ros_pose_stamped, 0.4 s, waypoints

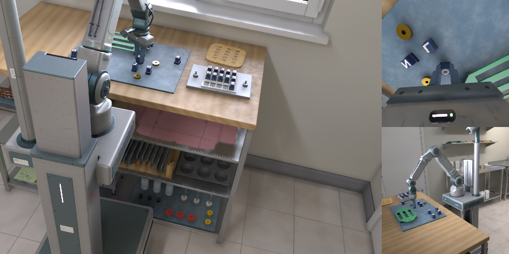R 533 -46 33, -1 0 -100, 51 86 0, 20. Base. Camera -948 -418 971, 76 5 -65, 17 -98 11
pose: {position: {x: 0.5332, y: -0.0456, z: 0.0334}, orientation: {x: -0.265, y: -0.964, z: 0.000, w: 0.003}}
gripper: {position: 0.0198}
base: {forward: 0.0000, left: 0.0000, turn_left: 0.000}

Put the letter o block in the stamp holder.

pose: {position: {x: 0.5306, y: -0.0596, z: 0.0853}, orientation: {x: -0.294, y: -0.956, z: -0.003, w: 0.005}}
gripper: {position: 0.0000}
